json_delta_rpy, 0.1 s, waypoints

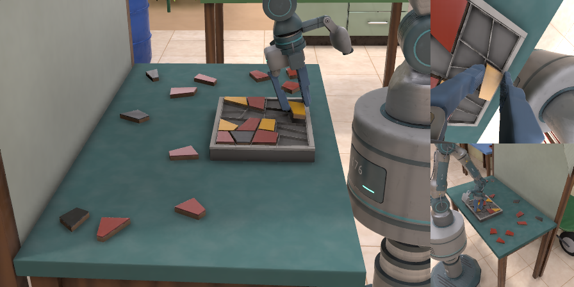R 256 -139 66, -25 6 -97, -94 23 26, 34. Base. Camera 870 1006 604, -29 -85 -45, -94 33 -2

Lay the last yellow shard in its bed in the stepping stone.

{"arm": {"position": {"x": -0.4, "y": -1.0, "z": -7.1}, "rotation": {"roll": 0.1, "pitch": 0.0, "yaw": 0.4}, "grip": 0.33}, "base": {"forward": 1.1, "left": 0.0, "turn_left": 0.0}}
